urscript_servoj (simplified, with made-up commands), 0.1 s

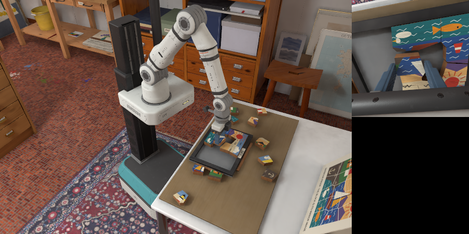R joints -8 32 127 -1 21 -5, 469 54 73, 0 0 -100, -23 97 0, 51. Torso joints 479. Base. Camera 1089 -761 1078, -58 50 -65, 68 73 -4
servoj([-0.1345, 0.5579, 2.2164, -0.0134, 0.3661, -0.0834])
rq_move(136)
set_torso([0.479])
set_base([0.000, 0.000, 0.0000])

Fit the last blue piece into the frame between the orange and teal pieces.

servoj([-0.1346, 0.5630, 2.2157, -0.0137, 0.3617, -0.0828])
rq_move(164)
set_base([0.000, 0.000, 0.0001])
